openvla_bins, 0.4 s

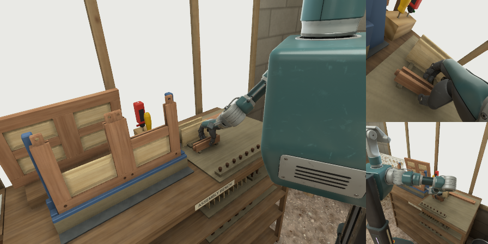R 112 85 1000, -6 82 58, -60 -49 64, 39, tips 15 21 124, 24 75 125, 6 74 125, -10 40 66, -21 39 59. Base. Camera 567, -8 -90 -43

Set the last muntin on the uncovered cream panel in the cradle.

127 129 129 96 140 107 80 127 125 129 128 127 128 128 127 129 128 128 129 128 127 128 128 128 128
